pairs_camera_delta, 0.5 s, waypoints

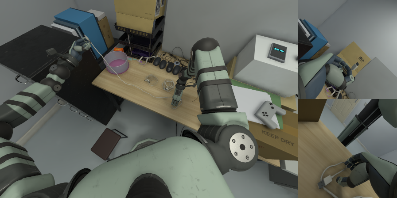R 207 23 739, 7 52 85, -43 78 -45, 40, tips 13 13 104, 17 66 105, 3 66 105, -10 66 102. L -282 -282 480, 90 -43 0, 38 82 -43, 0, tips 14 -32 91, 16 -42 92, 5 -38 53, -8 -36 47. Camera 1442, 0 -48 -88

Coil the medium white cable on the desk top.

R: position x=-1 y=+6 z=+7 rotation rx=-0.2 ry=-1.8 rz=-3.5 grip=+1 thumb thumb_x=+0 thumb_y=+0 thumb_z=+0 index index_x=+0 index_y=+0 index_z=+0 middle middle_x=+0 middle_y=+0 middle_z=+0 ring ring_x=+0 ring_y=+0 ring_z=+0 | L: position x=+1 y=+0 z=-1 thumb thumb_x=+3 thumb_y=-16 thumb_z=-10 index index_x=+3 index_y=+14 index_z=-10 ring ring_x=+0 ring_y=+1 ring_z=+1
